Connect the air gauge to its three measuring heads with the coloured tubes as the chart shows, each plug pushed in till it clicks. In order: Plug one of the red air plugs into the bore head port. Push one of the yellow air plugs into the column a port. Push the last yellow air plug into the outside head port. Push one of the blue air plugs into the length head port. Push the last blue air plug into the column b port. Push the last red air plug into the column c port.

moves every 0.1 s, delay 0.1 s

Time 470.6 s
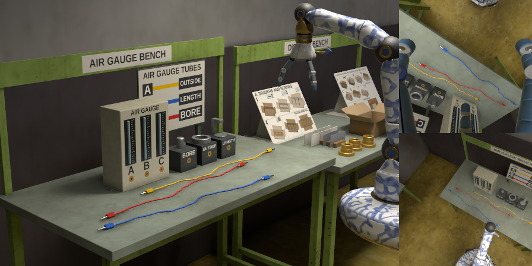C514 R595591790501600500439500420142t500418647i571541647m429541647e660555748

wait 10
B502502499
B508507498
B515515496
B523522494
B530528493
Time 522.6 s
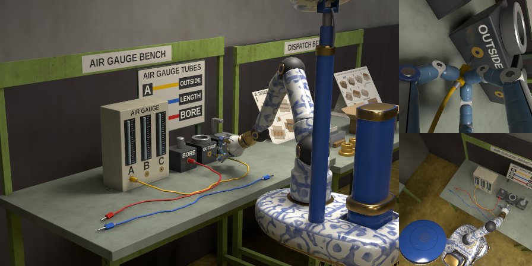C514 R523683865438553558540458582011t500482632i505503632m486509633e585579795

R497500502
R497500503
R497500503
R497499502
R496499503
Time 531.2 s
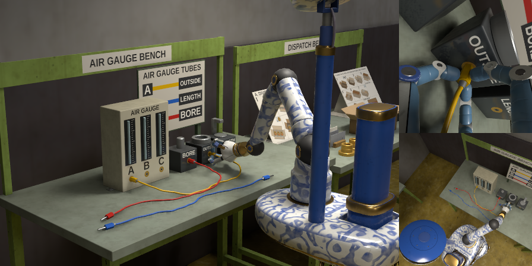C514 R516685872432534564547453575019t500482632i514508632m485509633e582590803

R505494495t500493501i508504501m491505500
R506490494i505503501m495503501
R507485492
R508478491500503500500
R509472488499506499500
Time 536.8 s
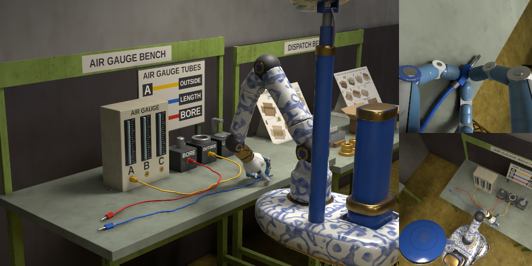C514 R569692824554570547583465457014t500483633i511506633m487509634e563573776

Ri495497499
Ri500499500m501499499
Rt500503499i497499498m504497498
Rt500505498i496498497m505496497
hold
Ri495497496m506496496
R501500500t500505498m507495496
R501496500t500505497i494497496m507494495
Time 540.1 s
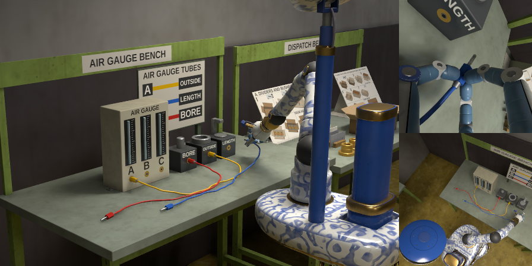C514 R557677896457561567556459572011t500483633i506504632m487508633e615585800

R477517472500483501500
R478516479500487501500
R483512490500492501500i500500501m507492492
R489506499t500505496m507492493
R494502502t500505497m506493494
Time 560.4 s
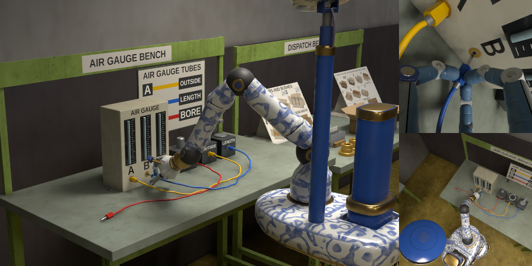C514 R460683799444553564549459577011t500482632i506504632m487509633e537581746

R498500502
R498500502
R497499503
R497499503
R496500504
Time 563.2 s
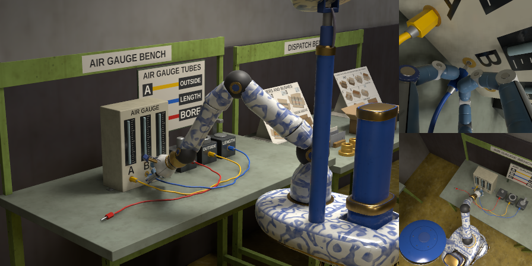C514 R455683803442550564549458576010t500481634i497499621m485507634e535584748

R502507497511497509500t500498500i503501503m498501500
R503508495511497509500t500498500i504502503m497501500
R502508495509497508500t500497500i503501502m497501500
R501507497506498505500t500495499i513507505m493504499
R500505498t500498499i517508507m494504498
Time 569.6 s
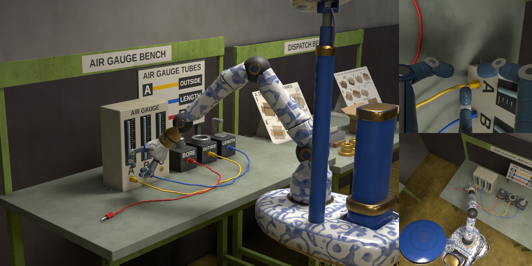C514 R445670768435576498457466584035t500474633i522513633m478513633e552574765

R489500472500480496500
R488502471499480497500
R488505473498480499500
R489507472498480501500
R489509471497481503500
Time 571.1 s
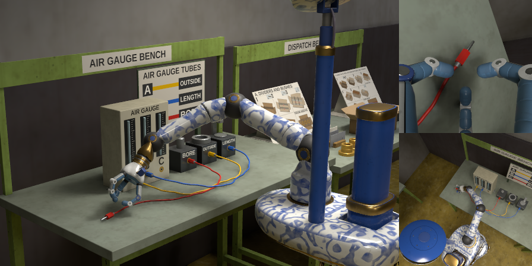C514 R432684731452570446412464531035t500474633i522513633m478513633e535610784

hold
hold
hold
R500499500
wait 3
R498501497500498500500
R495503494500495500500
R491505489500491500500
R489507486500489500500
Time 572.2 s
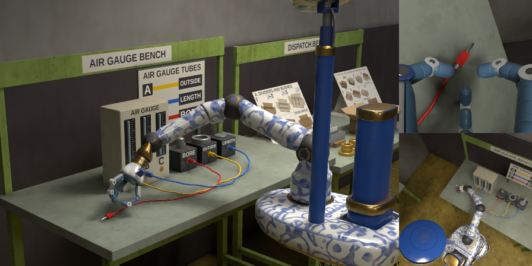C514 R430685730455570444411464527035t500474633i522513633m478513633e532614783

R489512485500490500500
R491515487500492500500
R495514492499495500500
R498510496
R499506499
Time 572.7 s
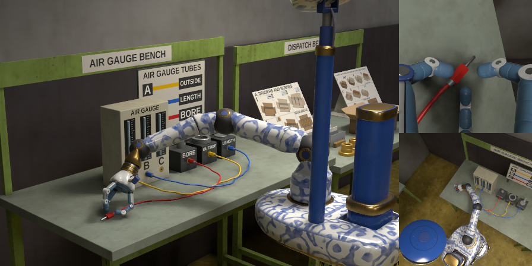C514 R426691723464569438407465514035t500474633i522513633m478513633e526624777

R499503500
R500502500
hold
hold
Rt500502501i498498500m503498500
R500502500t500504501i496497500m505497500
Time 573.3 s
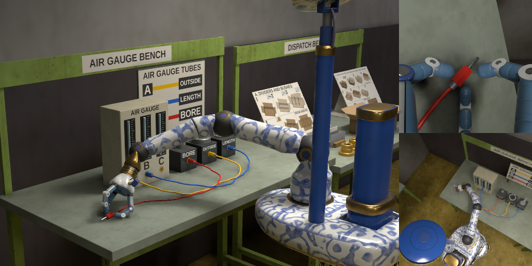C514 R426692723464569438407465514034t500475632i522513633m478513633e526625777

Rt500504500i496497500
R499503500t500504500i496497500m505497500
Rt500504500i496497500m505497500
Ri495498500m505497500
Rt500504500i495498500m505497500
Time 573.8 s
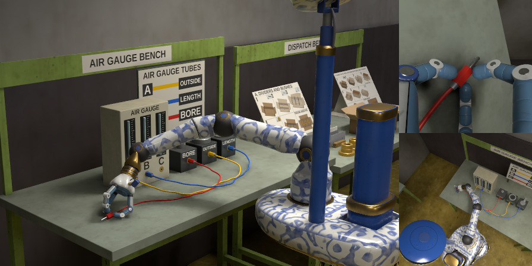C514 R426693723464569438407465514020t500480633i516509633m486508633e526625777

Rt500504500i495498500m505497500
Rt500500499i496497500m500500499
Ri496497500
Rt500499499i495497499
Ri495497500
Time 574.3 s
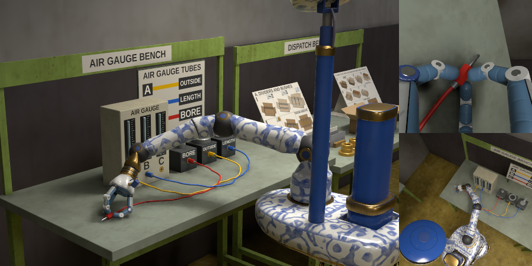C514 R426693723464569438407465514014t500481632i509505633m486508633e526625777

Ri495498500
Ri498499500
Rt500503499i497499498m503498498
Rt500504498i496498496m505497497
hold
R500496501t500504498i495497496m506496496
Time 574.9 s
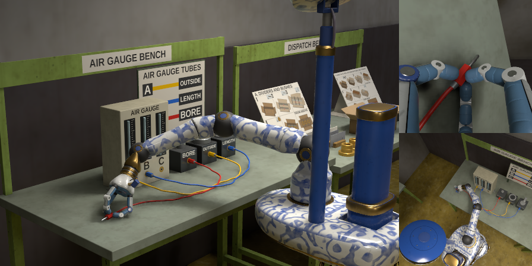C514 R426693723464569438408464514012t500481632i507504632m486509633e526625777

R500490501501501500500t500505498
R501479500500504500500t500506497m507495495
R502473501500508501500t500505497i498499499m506495495
R504474504499513501500i498499500
R505481505499516501500i499499500
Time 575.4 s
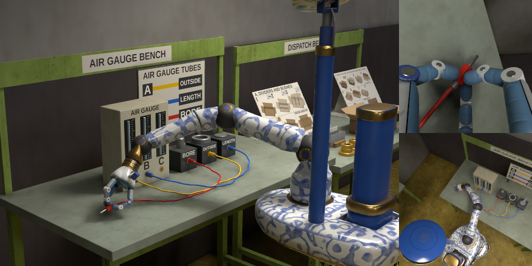C514 R426683724456569442410464525011t500482633i505503630m486509633e530614779

R506486507499518501500
R507490507499519501500t500505496i498499499m507494494
R507492508499519501500t500506496i497498499m508493494
R507492509499519501500t500507496m509493493
R509493511500519501500
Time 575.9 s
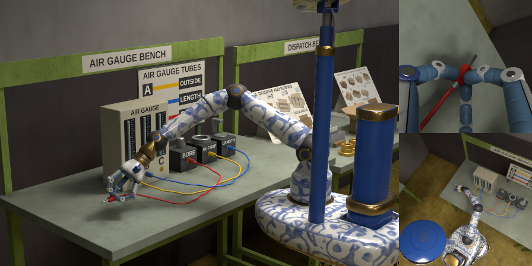C514 R429677728438567459424463554011t500482633i505503631m487509633e537596776

R511494513500519501500
R512495515499519501500
R512497519499519501500
R514497521500519501500
R516498523501519501500
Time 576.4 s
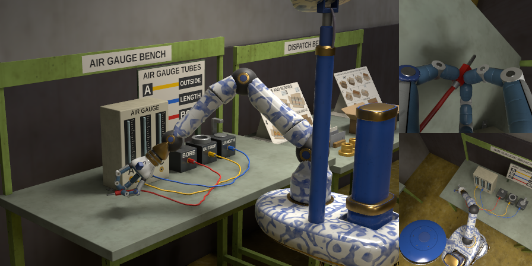C514 R435675738426565482448463577011t500482633i505503631m487509633e543582765

R517498525501519501500
R518499528500520501500
R520500530500520501500t500507495i497499499m509492492
R521501532501519501500e506488476
R522502535501519501500
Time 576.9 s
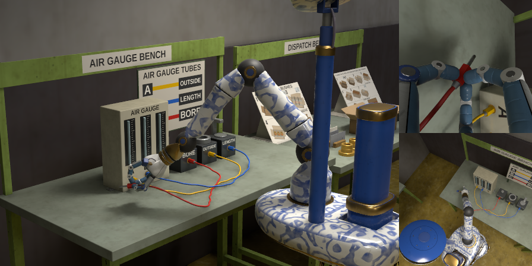C514 R445675754423563508478461590011t500482633i505503631m486509633e547573753

R523503537500519501500
R526504540500520501500
R527505543501519500500
R528506544501518500500
R528506545501517500500
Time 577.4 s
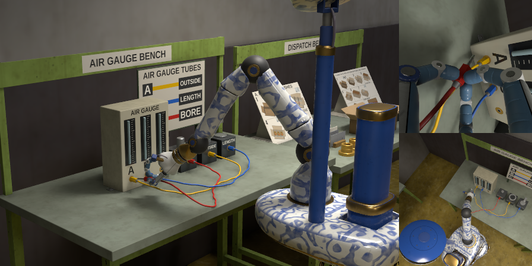C514 R459677776429561534510461592011t500482633i505503632m486509633e550570750

R529506545501517500500
R528506545501516501500
R528508546501515501500
R527508545501514500500i499500500m507492493
R521508539501510500500t500505496m506493494
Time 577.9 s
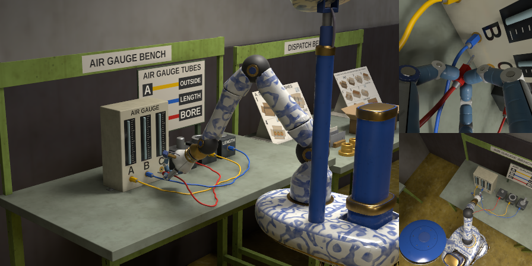C514 R474680801440560553535460585011t500482633i505503632m486509633e550571755

R512509532501507500500t500506496
R503507522
R497505512
R496502504500500500500
hold
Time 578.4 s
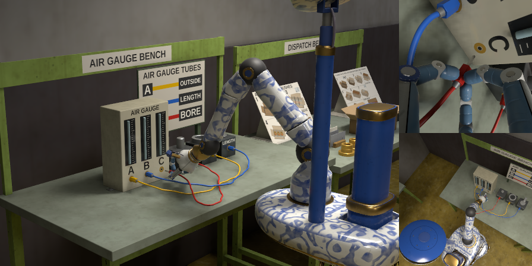C514 R476683811444559557541460582011t500482633i505503632m486509633e548574760

R500499500
hold
hold
R498500501501500501500
R496500503502500503500
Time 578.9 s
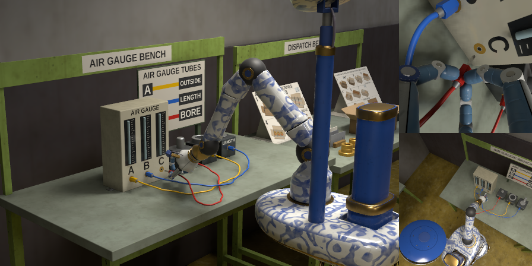C514 R475683811443559558541459582011t500482633i505503632m486509633e548575760

R495500504503500503500
R495500503502500502500
R496499503501500501500
R497500503501500501500
R497500504
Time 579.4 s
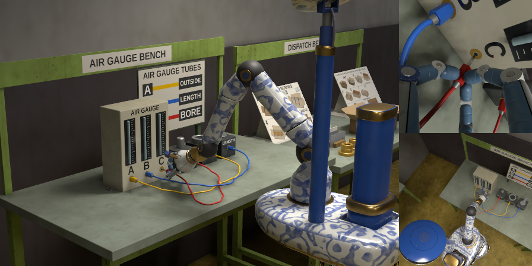C514 R473683813441555559542458580011t500482633i505503632m486509633e546576761

R497500503
R497499503
R497499503
R496500503501500501500
R496500503502500502500
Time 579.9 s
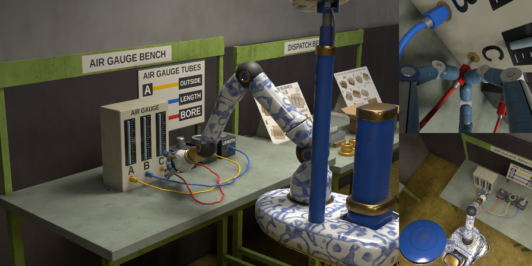C514 R471683815441554560543458580011t500482633i505503632m486509633e545578762

R496499504503499504500
R497499504504499504500
R498499502503500503500
Rt500506496i499499500m508493493
Rt500507495i498499499m509492493
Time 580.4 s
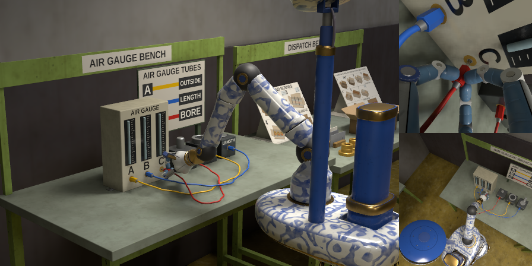C514 R470683816438549562545457578011t500482632i505503632m486508633e544580763

Ri498498499
Rt500509494i495497497m512490490
Rt500515489i487492489m519486482
R498500501t500521483i480488479m526483472
hold
R497499502m526483471
R495499504
R494499506i480488481
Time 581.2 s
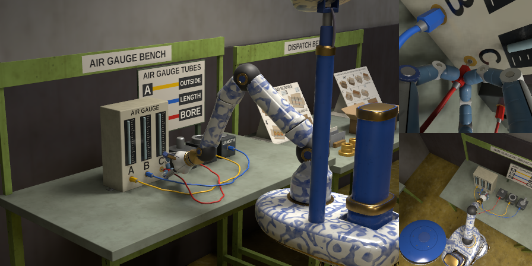C514 R470683816438549562544457578010t500482632i504503630m485508632e544580763

R493499506t500521482i482489484m527483471
R495500505
R496499503t500522480i483490486
hold
Ri484491488m528484470
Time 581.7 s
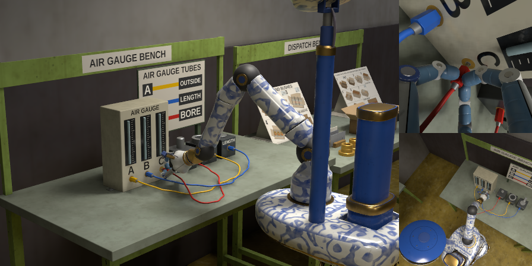C514 R469683818438549562544457579010t500482633i503502629m485507633e544580764

hold
Rt500517486i488493492m523487479
R497500502502500502500t500506495i495497497m509494494
R497502502503499503500t500499500i500499500m500500501
R498504501505498505500t500499500i501501500m499501500
R500506499506498506500t500498500i502501501m498501500
R501507498506498506500t500497500i503502501m497501500
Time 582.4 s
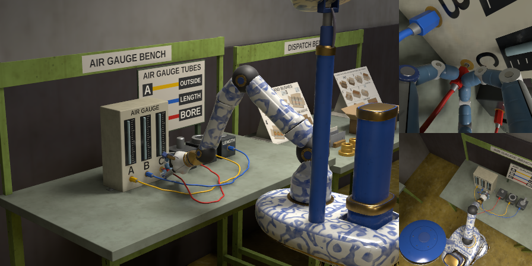C514 R468683818435542563545455577011t500481633i504502629m485508633e541583766

R501506498506498506500t500494500i507504501m494502500
Ri514508502m493504499
R500503499t500499500i515508502m496503499
Rm500501500
Ri504502501m503499500
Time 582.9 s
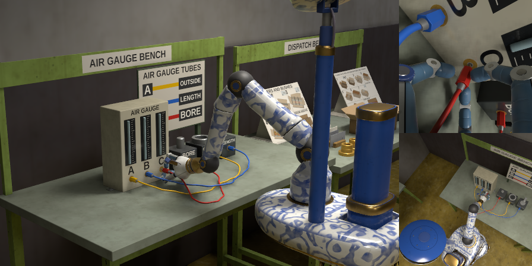C514 R469685817431534564547453575031t500476633i518511631m478512632e539587767

Rt500505500i498499501m502499500
Rt500506500m505498500
R500500500500499500500i496498501
Rt500504500i496497500m504498500
R501500501500499500500t500503500i496497500m504498500
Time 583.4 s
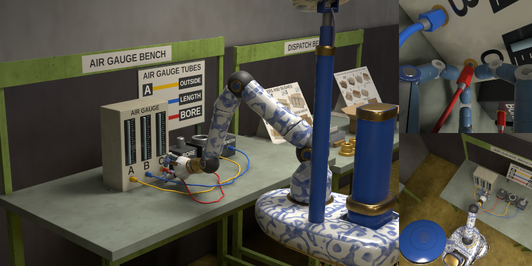C514 R469685817431534564546453575023t500483633i518511633m483510633e539587767

Rt500503500i495497500m504497500
Rt500499500i495498500m504497500
Ri495498500m501500500
Rt500499499i495497499m500500499
Rt500501499i499499499m502499499
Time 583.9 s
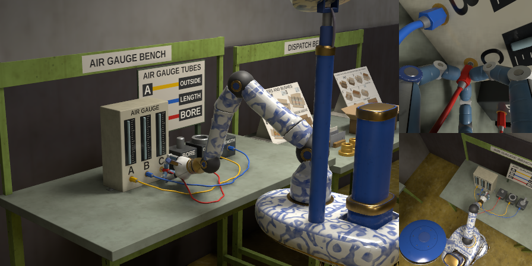C514 R469685817430534563546453576015t500483633i512507633m486508633e539587768

R499500500t500509494i490494492m512493492
Rt500514490i484490485m519489485
R498500501500501500500t500516490i481489483m520489483
R496500503t500515490i480488482m520488483
R494501504499501499500t500517488i478487479m522487480
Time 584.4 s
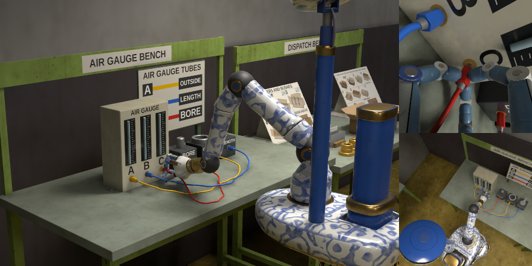C514 R468685818431534564546453575012t500485632i511507632m488507632e539587767

R492501506t500518487i476486477m524486478
R491501508t500519486i475485476m525486476
R489501510t500519486
R488501511
R490501509
